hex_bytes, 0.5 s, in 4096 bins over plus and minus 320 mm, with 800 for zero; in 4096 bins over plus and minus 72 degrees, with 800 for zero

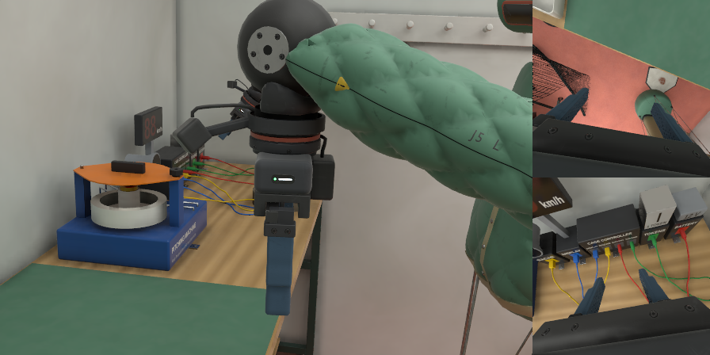R -118 388 1936, -59 80 11, 18 0 98, 60. L 20 240 538, 0 100 0, 4 0 100, 110. Base. Camera 572, 1 26 96, 100 -3 0

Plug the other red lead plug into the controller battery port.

8017FE7FD8008008007398038008018008008000008008007FF
